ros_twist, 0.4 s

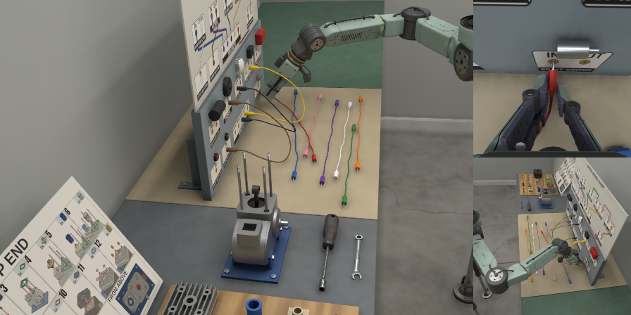R 854 -152 48, 62 1 -79, 1 -100 0, 12. Base. Camera 513 1501 812, 24 -82 -52, -97 -23 -8

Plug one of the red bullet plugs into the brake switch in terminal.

twist: {linear: {x: -0.003, y: 0.000, z: 0.021}, angular: {x: -0.01, y: -0.19, z: 0.03}}
gripper: {position: 0.000}
cmd_vel: {linear: {x: 0.000, y: 0.000}, angular: {z: 0.000}}
